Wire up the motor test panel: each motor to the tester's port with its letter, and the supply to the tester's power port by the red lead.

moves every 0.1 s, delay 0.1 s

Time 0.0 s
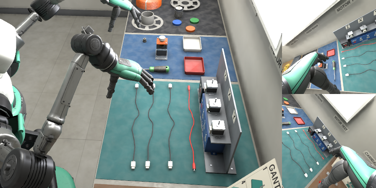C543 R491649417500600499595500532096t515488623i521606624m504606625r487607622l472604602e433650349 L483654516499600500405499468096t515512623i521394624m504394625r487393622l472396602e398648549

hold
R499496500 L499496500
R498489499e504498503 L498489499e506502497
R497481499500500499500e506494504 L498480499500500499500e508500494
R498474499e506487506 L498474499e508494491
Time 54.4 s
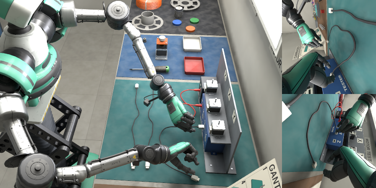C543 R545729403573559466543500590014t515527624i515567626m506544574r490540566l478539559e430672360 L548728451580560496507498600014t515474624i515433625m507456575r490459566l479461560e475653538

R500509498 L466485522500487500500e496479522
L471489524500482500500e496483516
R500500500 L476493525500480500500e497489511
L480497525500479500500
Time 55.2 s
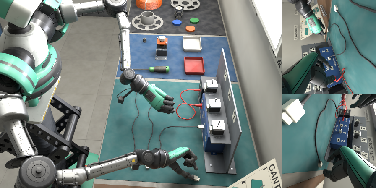C543 R545733402573559464544500590014t515527624i515567626m506544574r490540566l478539559e429676361 L527721473572560536456499590014t515474624i515433625m507456575r490460566l479461560e473646550

L489501524501479499500
L490501524501479500500
L491502524500479500500
L491503525500479500500
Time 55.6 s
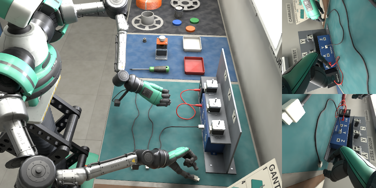C543 R545733402573559464544500590014t515527624i515567626m506544574r490540566l478539559e429676361 L523721483561559553435499576014t515474624i515433625m507456575r490460566l479461560e473647549

L492503526500479500500e501506496
L493503526500479500500
L493504526500479499500
L493505527500479499500
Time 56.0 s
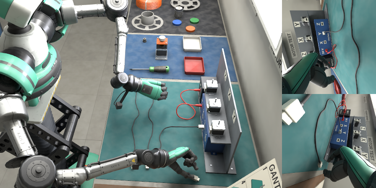C543 R545733402573559464544500590014t515527624i515567626m506544574r490540566l478539559e429676361 L519723494543559568415499553014t515474624i515433625m507456575r490460566l479461560e473650548

L493506529500480500500
L494507531500480500500
L494509533500479500500e498508505
L494510534500480500500e498508506
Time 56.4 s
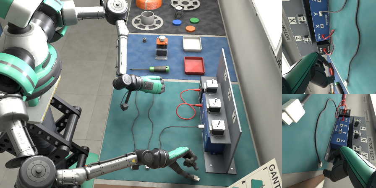C543 R545733402573559464544500590014t515527624i515567626m506544574r490540566l478539559e429676361 L516726507521559578404500527014t515474624i515433625m507456575r490460566l479461560e473654550

L494513532501485500500e497508509
L495515528501491500500e496508511
L497514519500496500500
L497514511
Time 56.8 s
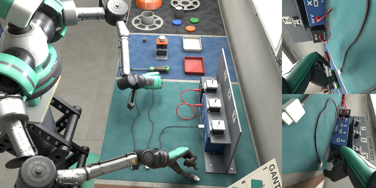C543 R545733402573559464544500590014t515527624i515567626m506544574r490540566l478539559e429676361 L513732520506559581400500507014t515474624i515433625m507456575r490460566l479461560e471658554

L498509505
hold
hold
hold
hold
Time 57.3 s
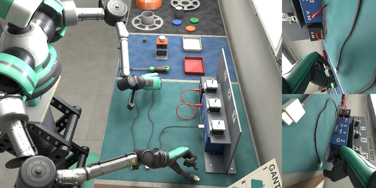C543 R545733402573559464544500590014t515527624i515567626m506544574r490540566l478539559e429676361 L512734521506559581400500507014t515474624i515433625m507456575r490460566l479461560e470659555

hold
L501499500
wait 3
R498503500501499500500
R497507499501498500500
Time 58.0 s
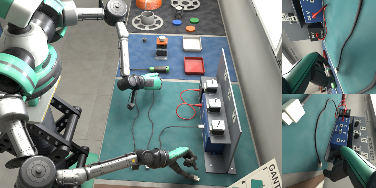C543 R545733402573559464544500590014t515527624i515567626m506544574r490540566l478539559e429676361 L512734521506559581400500508014t515474624i515433625m507456575r490460566l479461560e470659555

R498512499
R499513499
R500511500
R500508500
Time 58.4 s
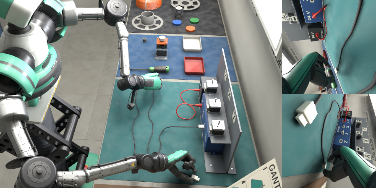C543 R544738402573559466542500591014t515527624i515567626m506544574r490540566l478539559e429678362 L512734521506559581400500508014t515474624i515433625m507456575r490460566l479461560e470659555

hold
hold
hold
Rt500505500i500493500
hold
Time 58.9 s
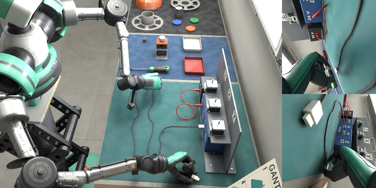C543 R544739402573559466542500591014t515527624i515567626m506544574r490540566l478539559e429679362 L512734521506559581400500508014t515474624i515433625m507456575r490460566l479461560e470659555

Rt500505500i501493500
Rt500505500i501493500
Ri501496500
Rt501512496i502486495m500499499r500500499
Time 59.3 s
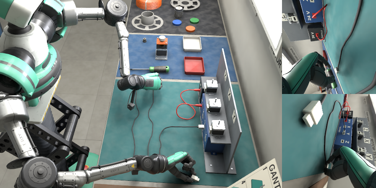C543 R544739402573559466542500591006t515531625i516560626m506544574r490540566l478539559e429679362 L512734521506559581400500508014t515474624i515433625m507456575r490460566l479461560e470659555

Rt503525489i505474487m500500497r500500497l501501498
Rt504535483i507465480
Ri507467481m500500497r500500497l501501497
Rt504535483i507467481m500500497r499500497
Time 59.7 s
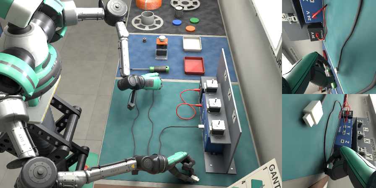C543 R544739402573559466542500591003t515533624i516557625m506544572r491541564l479540558e429679362 L512734521506559581400500508014t515474624i515433625m507456575r490460566l479461560e470659555

Rt505535483m500500497l500500498
Rm500500497r500500497l500500498
hold
R499496501i507466481m500500497r500501497l500501498
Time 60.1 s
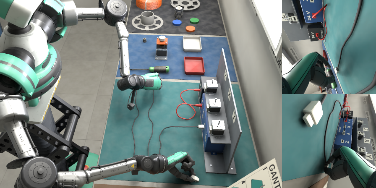C543 R544739402573559466542500591003t515533624i516557625m507544568r490540560l479540554e429679362 L512734521506559581400500508014t515474624i515433625m507456575r490460566l479461560e470659555

R499487502500499500500
R497476507500496500500m500500497r500501498l500501498
R493465514501492500500
R490461521501489500500m500501497r500501498l500501498
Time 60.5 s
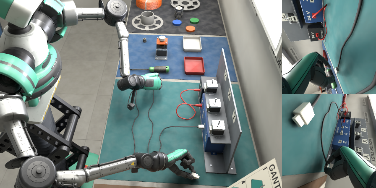C543 R544733404574559469539500592003t515533624i516557625m507544565r490541558l478541552e429672359 L512734521506559581400500508014t515474624i515433625m507456575r490460566l479461560e470659555

R490462526501488499500
R491465530502487500500
R493466533502486500500
R498470531502488500500
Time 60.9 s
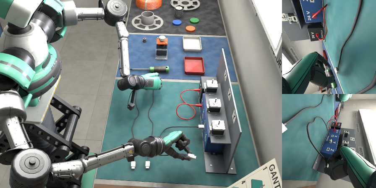C543 R540717415579559483522498597003t515533624i516557625m507545563r490542556l478542551e431658357 L512734521506559581400500508014t515474624i515433625m507456575r490460566l479461560e470659555

R503478527501491500500e518465509
R508483520501493500500e516477510 Le499500500
R510484518501494500500e513494509
R515488515501495500500
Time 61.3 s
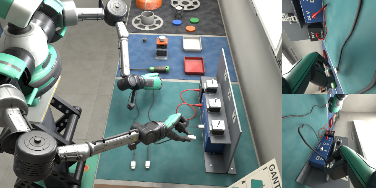C543 R541709425581558493511497599003t515533624i516557625m507545563r490542556l478542551e436649360 L512734521506559581400500508014t515474624i515433625m507456575r490460566l479461560e470659555

R520492511
R520497505
R516499503
R508500501
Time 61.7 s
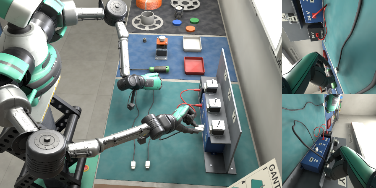C543 R549706430581559497507496600003t515533624i516557625m507545563r490542556l478542551e442654365 L512734521506559581400500508014t515474624i515433625m507456575r490460566l479461560e470659555

hold
hold
Rt506535483r499501500
R500500500
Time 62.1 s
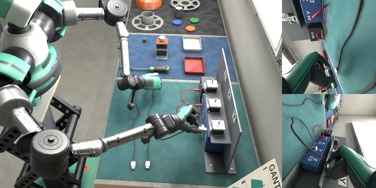C543 R551706430581559497507496600003t515533624i516557625m507545563r490542556l478542551e442654365 L512734521506559581400500508014t515474624i515433625m507456575r490460566l479461560e470659555

R502500499501499501500
R504500498502499502500
R505499499
R504499500
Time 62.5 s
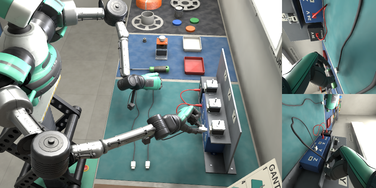C543 R551706430580560499506495600003t515533624i516557625m507545563r490543556l478542551e442656365 L512734521506559581400500508014t515474624i515433625m507456575r490460566l479461560e470659555

R503499500
R502500499
R503500500
R503500500
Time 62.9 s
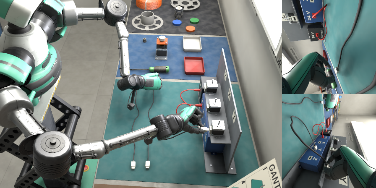C543 R553706429580560499506494600003t515533624i516557625m507545563r490543556l478542551e443657366 L512734521506559581400500508014t515474624i515433625m507456575r490460566l479461560e470659555

R504499499498500500500
R505499498497500500500
hold
hold
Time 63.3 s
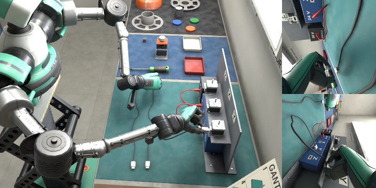C543 R554705429580560498506496600003t516533624i516557625m507545563r490543556l478542551e444657367 L512734521506559581400500508014t515474624i515433625m507456575r490460566l479461560e470659555

L501500500
hold
R504500498499500499500
R505501498497500499500
R506501497496500498500
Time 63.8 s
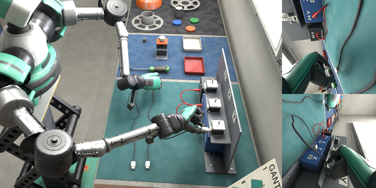C543 R554705429580560498505497600003t516533624i516557626m507545563r490543556l478542551e444657367 L512734521506559581400500508014t515474624i515433625m507456575r490460566l479461560e470659555

R507501497495500498500
R508501496495500498500
R509500495496500499500
R510500494497500499500
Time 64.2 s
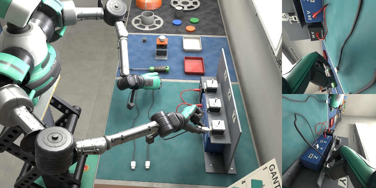C543 R554705430581558495504503600003t518534624i516558626m507545563r490543556l478542551e445655368 L512734521506559580400500508014t515474624i515433625m507456575r490460566l479461560e470659555

hold
Rt501533484i507465480
R509501495
hold
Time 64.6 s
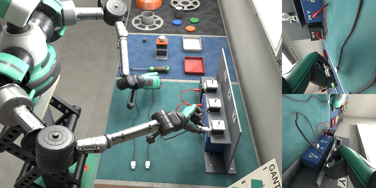C543 R554705429581558494503505600002t519535623i516558626m507545563r490543556l478542551e446655368 L512734521506559580400500508014t515474624i515433625m507456575r490460566l479461560e470659555

hold
R510501494498498499500
R511501493496496499500
R510501493497497500500
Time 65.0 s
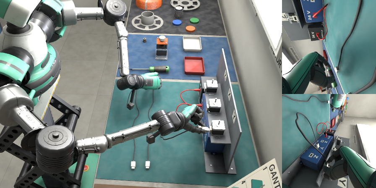C543 R554705429581558495502506600002t519535623i516558626m507545563r490543556l478542551e446655368 L512734521506559580400500508014t515474624i515433625m507456575r490460566l479461560e470659555

hold
hold
R507501495499499499500
R504500496499498500500
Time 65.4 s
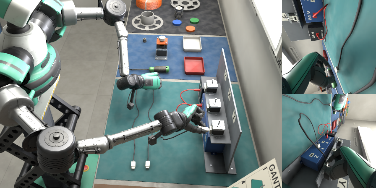C543 R555705429581558496498509600002t520536623i516559626m507545563r490543556l478542551e446656369 L512734521506559580400500508014t515474624i515433625m507456575r490460566l479461560e470659555

R501500498499498500500e500497499
R499500499498498500500
R499500499499498500500
hold
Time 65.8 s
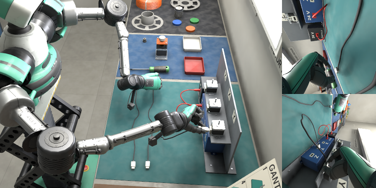C543 R554705429581558498495511599002t520535623i516559626m507545562r490543556l478542551e446655368 L513734521506559581400500508014t515474624i515433625m507456575r490460566l479461560e471659555

hold
hold
Rt500525490i505472487
Rt500509497i502490497
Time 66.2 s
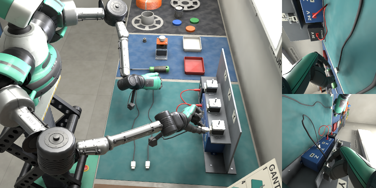C543 R554705429581558499494510599002t520535623i516559626m507545562r490543556l478542551e445656368 L512734521506559581400500508014t515474624i515433625m507456575r490460566l479461560e470659555

Rt500499500i500501500
Ri499501500
Rt500499500i499501500
Rt500498500i500501500
